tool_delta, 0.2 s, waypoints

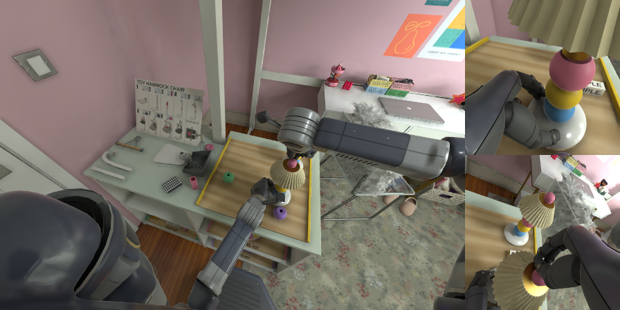R 202 418 353, 0 100 2, 69 -2 72, 0, tips 20 52 118, 23 59 125, 6 55 122, -10 43 56, -22 42 51. L 181 634 345, 65 73 20, 19 9 -98, 58, tips 17 -10 125, 23 -83 125, 9 -84 124, -10 -40 64, -22 -40 58. Base. Camera 679, 1 75 66, 100 -1 0

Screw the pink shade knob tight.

R498498502502499499532t495468506i501516501m501519503r500498508l501497506 L493501506499498499498t498498500i500500500m497501501r500500500l500500500 B500500500
